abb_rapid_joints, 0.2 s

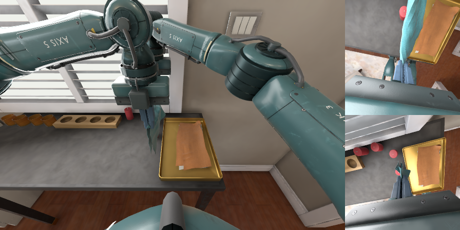R joints 108 -10 -87 40 -79 103 -128, 534 61 228, 1 0 -100, 0 -100 0, 2. L joints 111 28 -80 112 -66 100 -92, 345 62 228, 1 -1 -100, 0 -100 1, 2. Torso joints 255. Base. Head 0 38. Camera 116 0 436, 79 0 -62, 0 -100 0
T_ROB_R: MoveAbsJ [107.8,-9.9,-87.0,40.3,-78.9,103.0,-127.8], vmax, fine, tool0;
T_ROB_R: g_MoveTo 2.3;
T_ROB_L: MoveAbsJ [110.7,27.9,-80.3,111.9,-66.0,99.9,-92.3], vmax, fine, tool0;
T_ROB_L: g_MoveTo 2.1;
Set_torso [255.0];
Set_base [0.0,0.0,0.0];
Set_head [0.0,38.1];

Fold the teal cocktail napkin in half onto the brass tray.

T_ROB_R: MoveAbsJ [107.8,-10.0,-87.0,40.2,-78.9,103.0,-127.9], vmax, fine, tool0;
T_ROB_R: g_MoveTo 0.0;
Set_base [0.0,-8.7,0.0];
Set_head [-0.2,38.1];
